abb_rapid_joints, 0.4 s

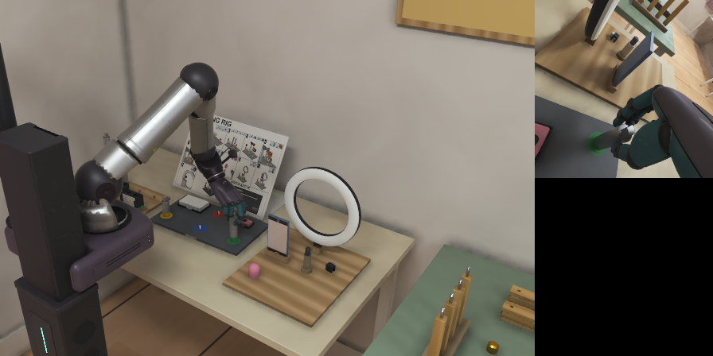R joints 21 53 32 105 106 -68 -24, 478 -86 838, 0 -2 -100, -13 -99 2, 18, tips 13 29 125, 25 61 126, 6 63 125, -10 43 56, -22 42 51. Torso joints 704. Base. Camera -679 -1016 1781, 72 50 -47, 58 -81 2
MoveAbsJ [21.2,53.4,32.4,105.5,105.9,-68.1,-24.2], vmax, fine, tool0;
g_MoveTo 18.1;
Set_thumb [13.3,28.8,124.5];
Set_index [24.5,60.5,126.2];
Set_middle [5.7,63.2,125.3];
Set_ring [-10.0,42.6,55.6];
Set_little [-21.8,41.7,51.0];
Set_torso [704.0];
Set_base [0.0,0.0,0.0];

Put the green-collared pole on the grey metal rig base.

MoveAbsJ [21.1,53.7,32.4,105.4,106.1,-68.1,-24.1], vmax, fine, tool0;
g_MoveTo 30.4;
Set_thumb [14.7,24.8,124.4];
Set_index [23.8,70.5,125.3];
Set_middle [5.7,69.3,125.3];
Set_ring [-9.9,41.6,58.6];
Set_little [-20.8,38.7,54.0];
Set_base [0.0,0.1,0.0];
